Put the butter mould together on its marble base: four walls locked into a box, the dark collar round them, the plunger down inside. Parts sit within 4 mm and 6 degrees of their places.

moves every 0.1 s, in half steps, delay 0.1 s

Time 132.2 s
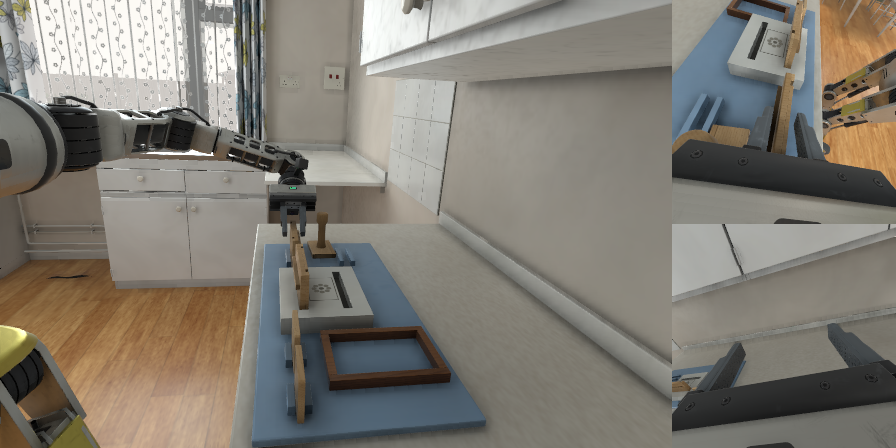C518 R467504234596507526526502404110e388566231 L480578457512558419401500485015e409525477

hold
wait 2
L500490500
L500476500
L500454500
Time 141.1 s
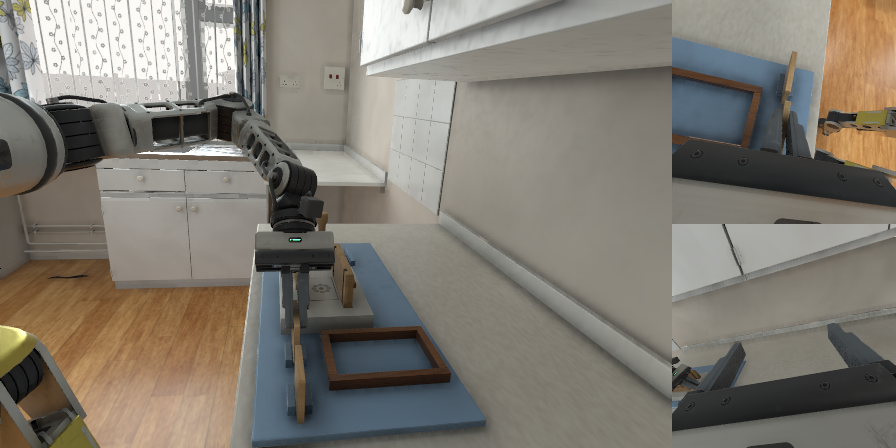C518 R467504234596507526526502404110e388566231 L491575366510577437401500484007e446514459

L504418518500484500500
L508432531500474500500
L510450541501466499500
L510474547501462499500
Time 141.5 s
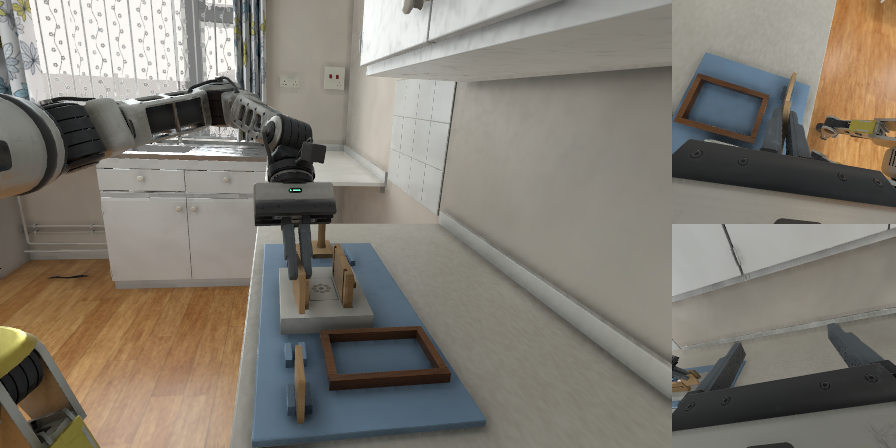C518 R467504234596507526526502404110e388566231 L492560370518577438404500473007e441509462

L510490547500462497500
L511498548501462499500
L511500548501460499500
L510500550501460499500
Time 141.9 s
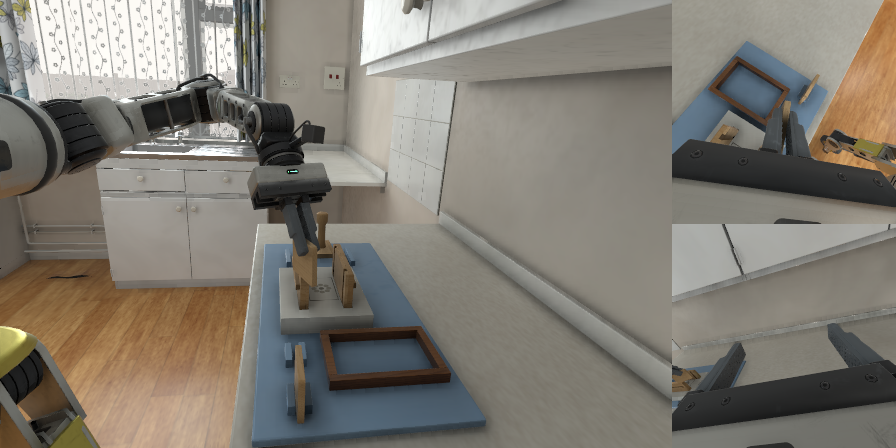C518 R467504234596507526526502404110e388566231 L495557381537577448417502444007e431509468

L510500550501462499500
L510500550501462499500e476504513
L507500549501460499500e477504511
L507500549503460500500e483506508
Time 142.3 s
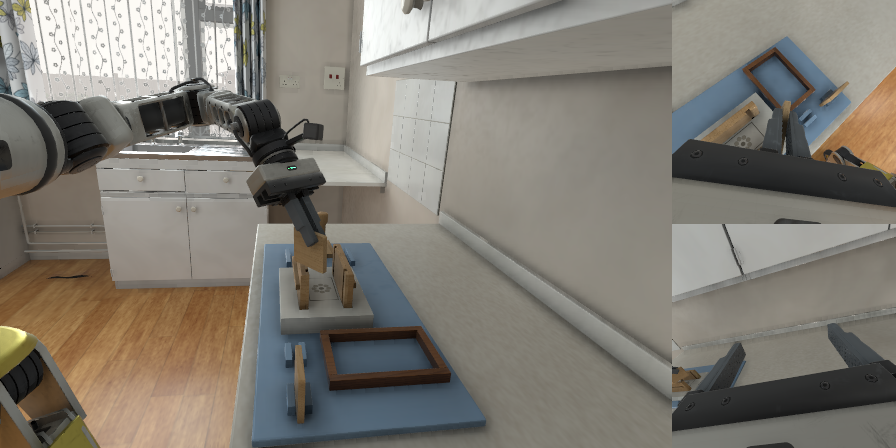C518 R467504234596507526526502404110e388566231 L497557392552576462437504422007e425511471

L508502551503462500500e486506506
L508500551503462500500
L506500551503460500500
L506500551503460500500
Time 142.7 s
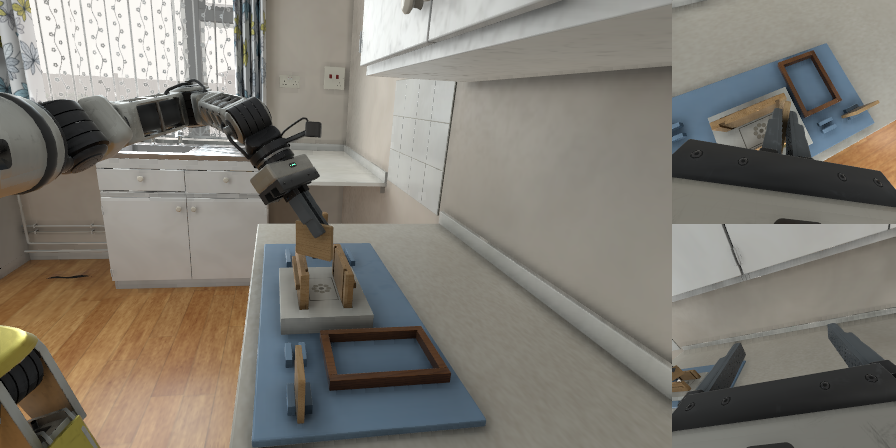C518 R467504234596507526526502404110e388566231 L498557403561577479462505408007e422512473

L506500551503462500500
L506500551504462499500
L503500551504462499500
L503502548503462500500
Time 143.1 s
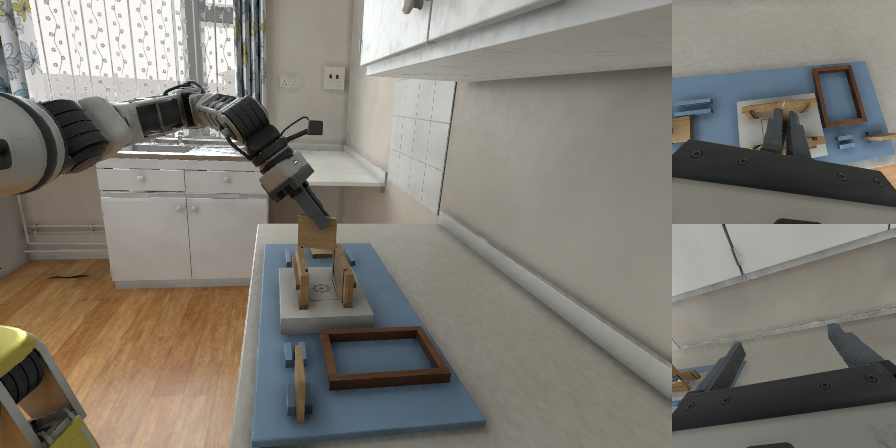C518 R467504234596507526526502404110e388566231 L500557414564577499490507401007e422513473

L503506545501464501500
L503510534501474499500
L501510521501484499500
L500506511
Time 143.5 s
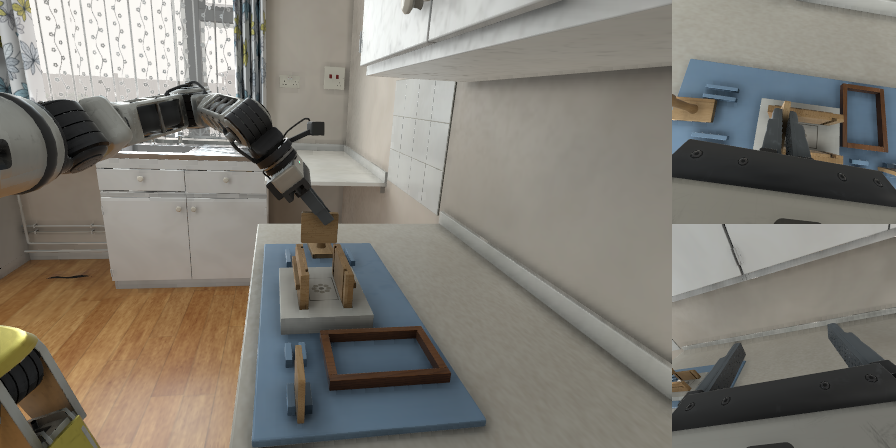C518 R467504234596507526526502404110e388566231 L500558423563576515513508401007e423513473

L500502503501498501500
hold
L500500500
hold
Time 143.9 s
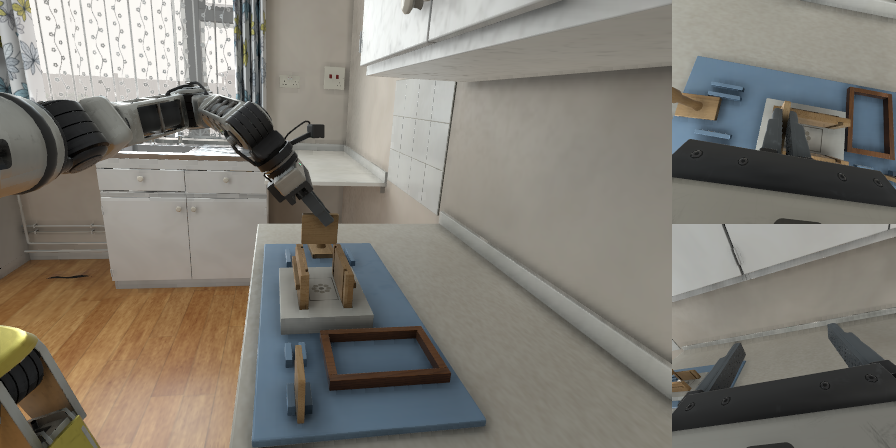C518 R467504234596507526526502404110e388566231 L500559423562577516515509402007e423513472

L500504500
L499508499
L500510497
L500510497501500501500
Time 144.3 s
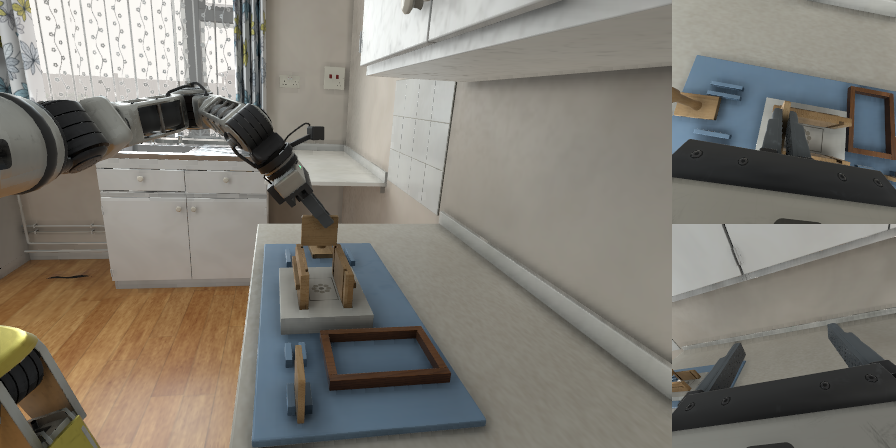C518 R467504234596507526526502404110e388566231 L500560423562577516515509402007e423513472

hold
hold
L500504497500500500500
L501504496
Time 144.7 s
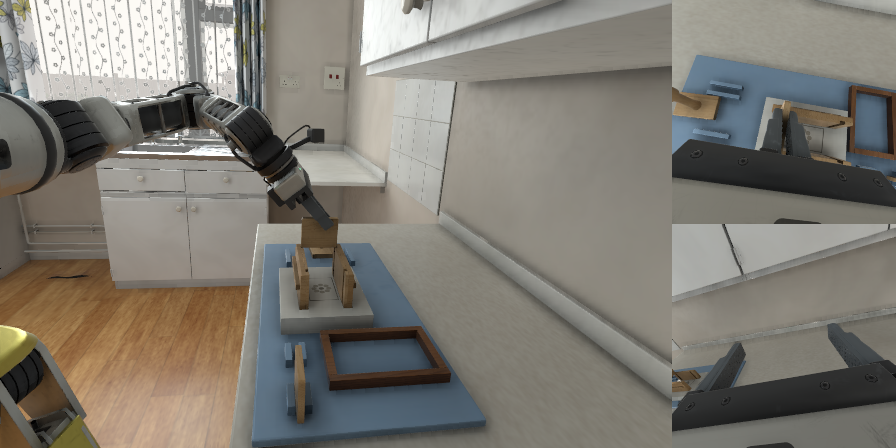C518 R467504234596507526526502404110e388566231 L500561423562576517515510402007e424513472

L501504496499500501500
L501502499497500500500
L500502500493500499500
L500504503489500497500
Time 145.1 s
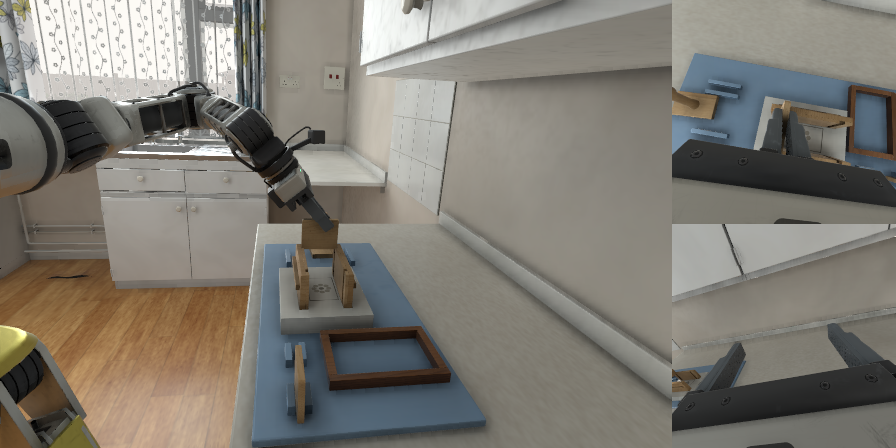C518 R467504234596507526526502404110e388566231 L500561423562577516515508401007e424513472

L499508504486500497500
L497514506487500499500
L499522504
L500530503
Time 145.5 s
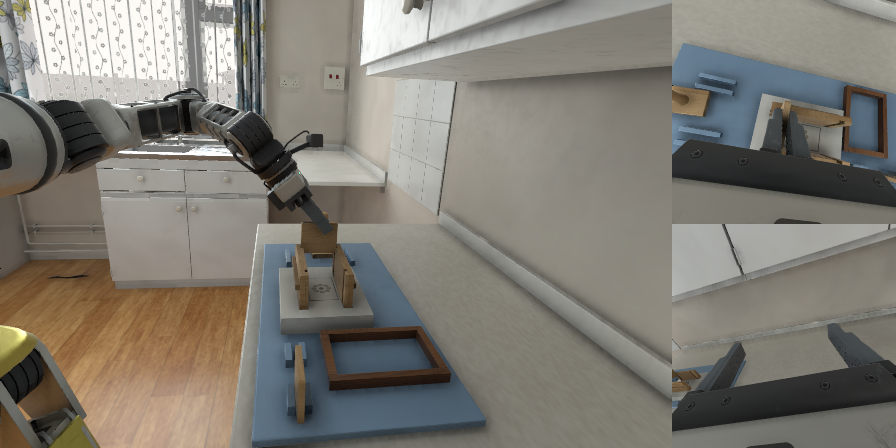C518 R467504234596507526526502404110e388566231 L500564424563577509515500401007e420516474

L501538501
L500540500
L499536501
L499530501
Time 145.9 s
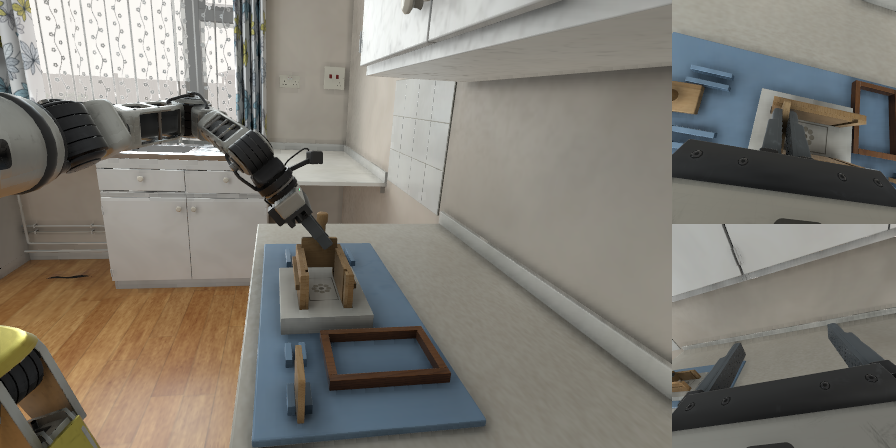C518 R467504234596507526526502404110e388566231 L500572424563577510515500401007e421518474

L500524500
L500516500
L500506500
hold
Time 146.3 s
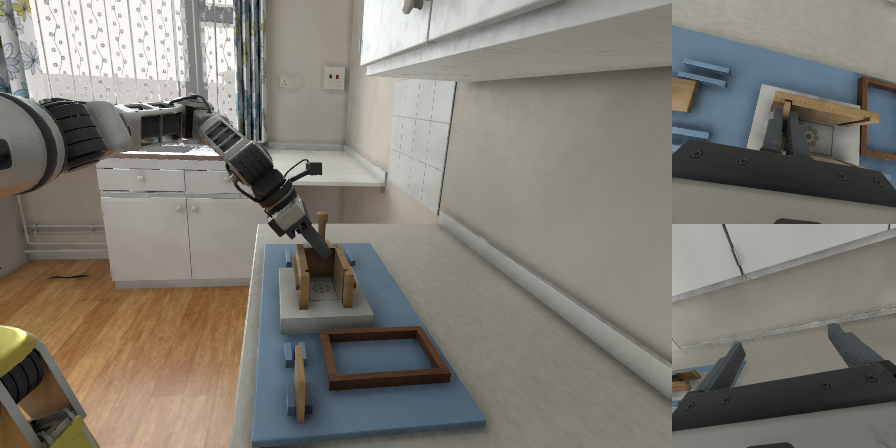C518 R467504234596507526526502404110e388566231 L500576424563577510515500401007e421519474

hold
L499504501499500501515
hold
hold
hold
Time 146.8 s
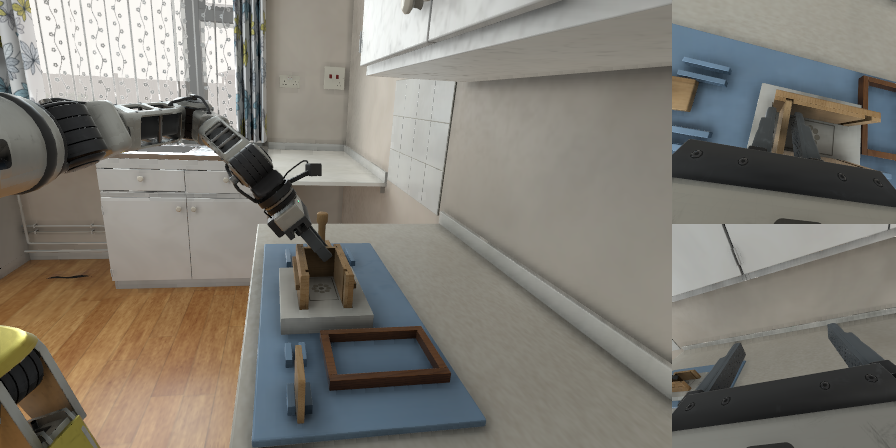C518 R467504234596507526526502404110e388566231 L500576424563577509515500401022e421519474

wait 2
L501488499
L500474497
L499456496501502499500
L499446490501506499500
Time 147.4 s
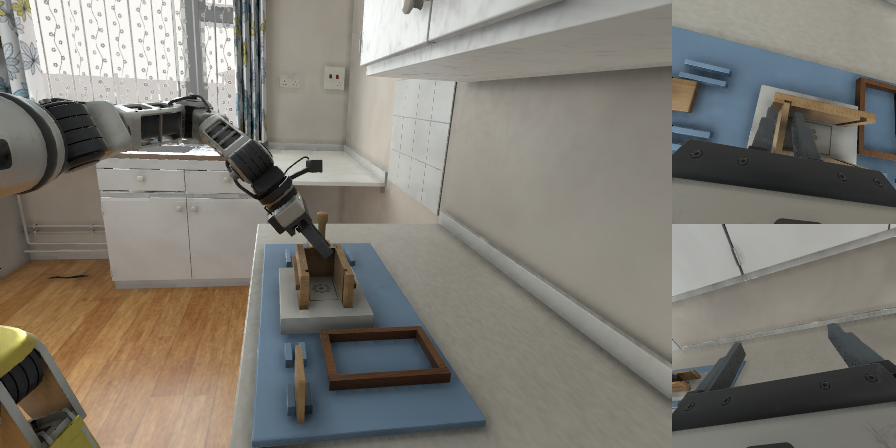C518 R467504234596507526526502404110e388566231 L500573424563577509515500401022e420518474

L500456475501516499500
L501472456500526497503
L501488445500532497500
L500496441499536496500
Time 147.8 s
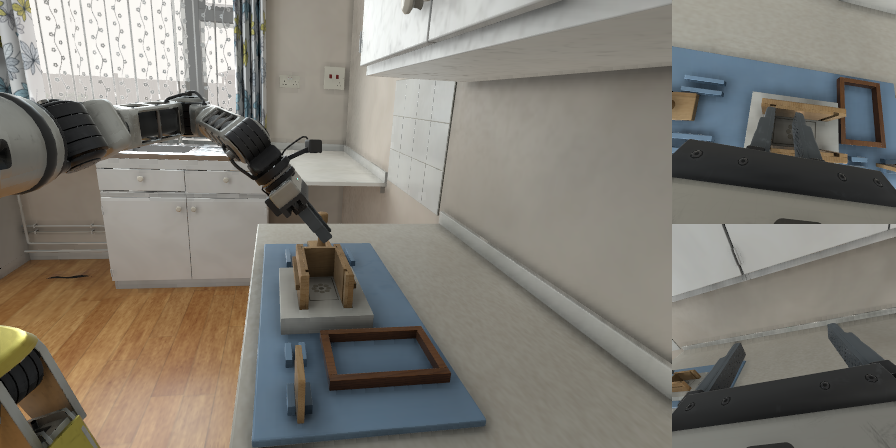C518 R467504234596507526526502404110e388566231 L500564417565576501501500400025e421517474

L499500436499538496500
L497500435499538496500
L497498435499538496500
L499498436499536496503
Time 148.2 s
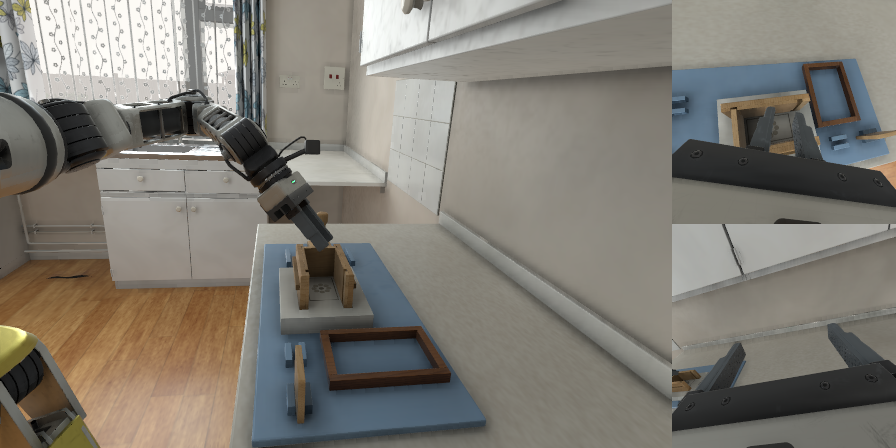C518 R467504234596507526526502404110e388566231 L499564403565574482473500404025e424516472

L497500438499536496500
L496500436497538497500
L496498436496538496500
L496498436496538496500
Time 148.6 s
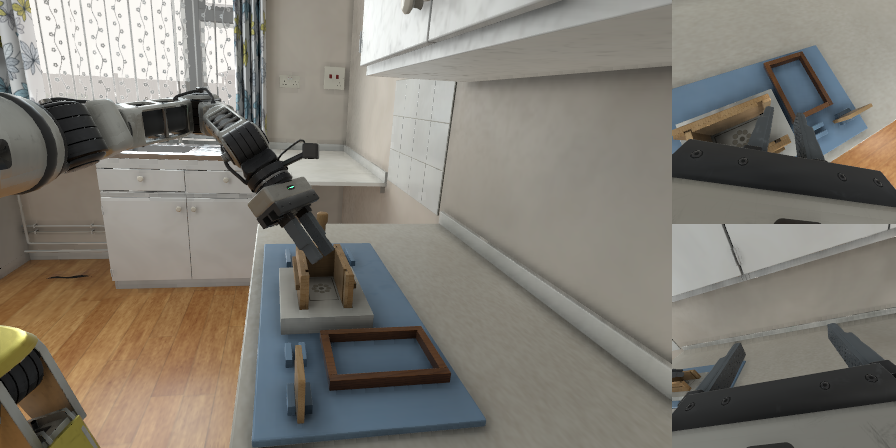C518 R467504234596507526526502404110e388566231 L499564389559572463448500415028e429515470

L494500438497538497500e531482480
L494500438497536497500
L494498438496536496503
L492500438497538497500
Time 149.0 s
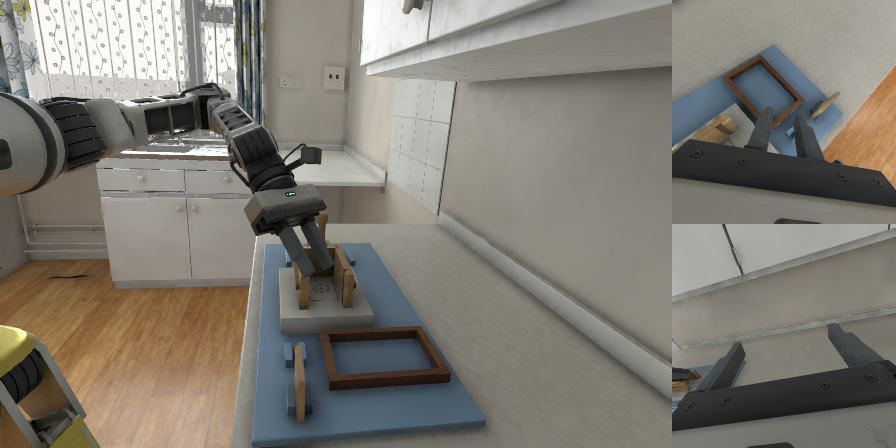C518 R467504234596507526526502404110e388566231 L497564376549569447426500432028e436512466

L493498439497538497500
L494498438494538497500
L492500438494538497500
L490502439496538499500
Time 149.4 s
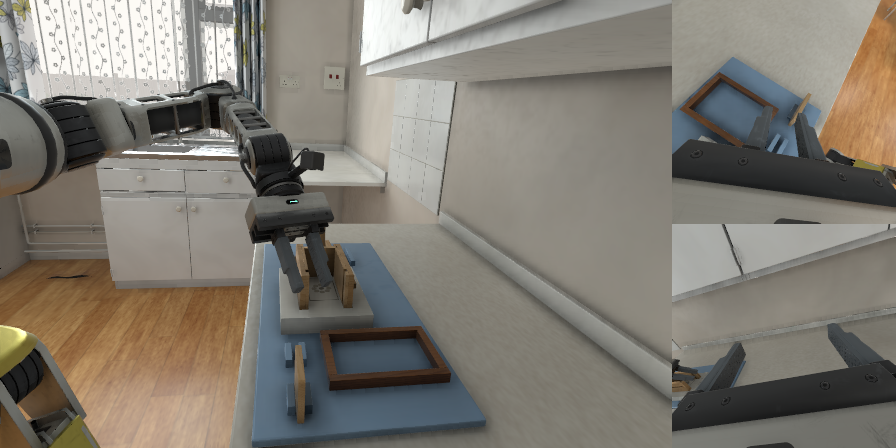C518 R467504234596507526526502404110e388566231 L496563362533567433410499456031e445511460

L492514443496536499500
L493526448496532499500
L494528460497524497500
L496522476499516499500
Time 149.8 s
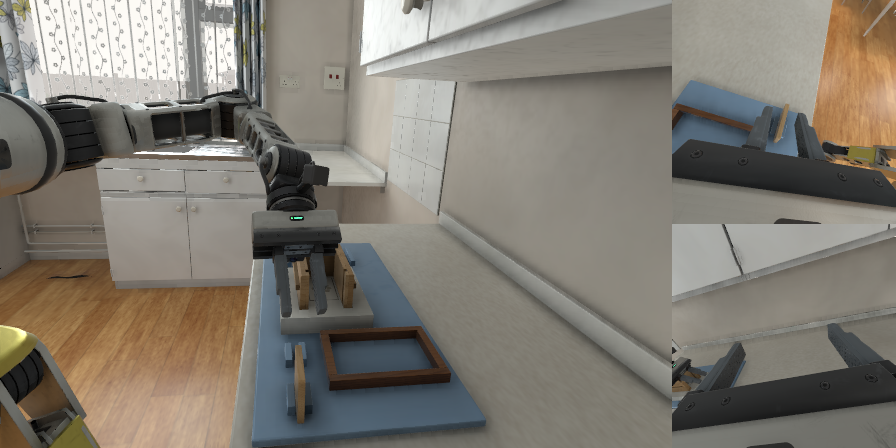C518 R467504234596507526526502404110e388566231 L494567350515565425402499479031e453517453

L497512489500508500500
hold
L500500500
hold
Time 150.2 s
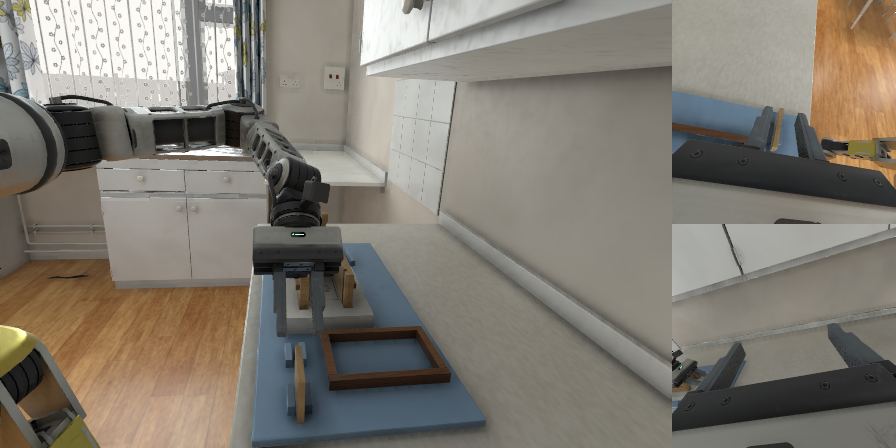C518 R467504234596507526526502404110e388566231 L494569348512564424401500485031e454519452

L501502501
L501506499
L500514497
L500528494
L500542494
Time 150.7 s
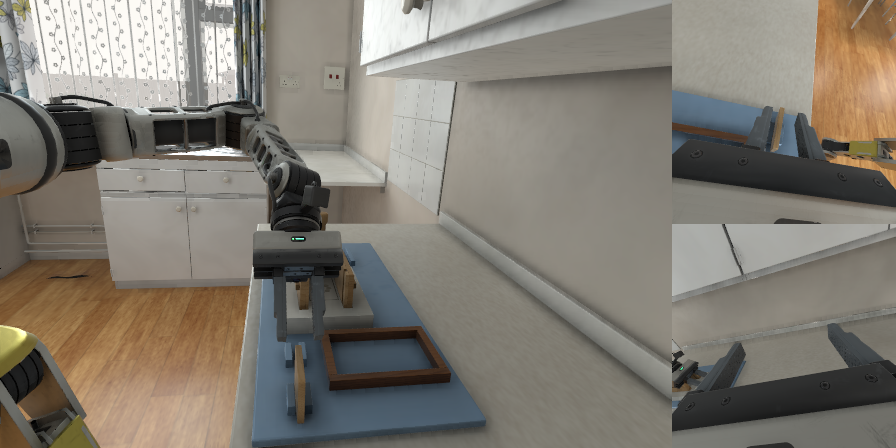C518 R467504234596507526526502404110e388566231 L494573347512564424401500484031e455520451

L501546493e508518492
L501544493499500499500e510514487
L503532494
L500520497
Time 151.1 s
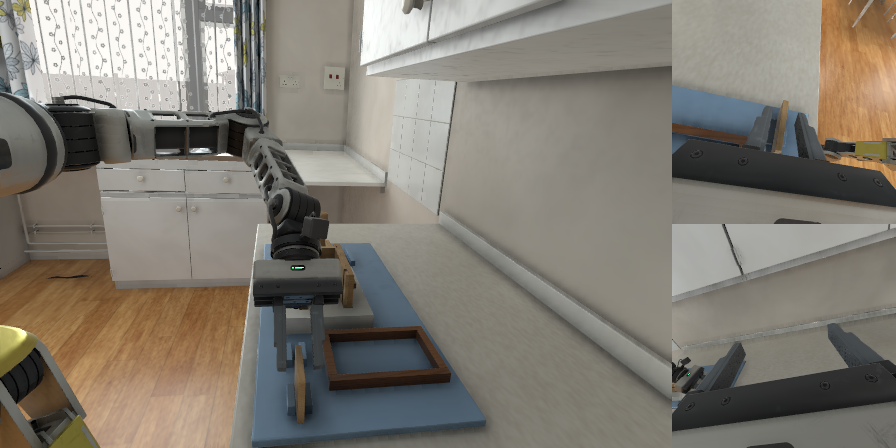C518 R467504234596507526526502404110e388566231 L494582346512564424401500485031e456524449

hold
L500502500
hold
L501500499500500500469
hold
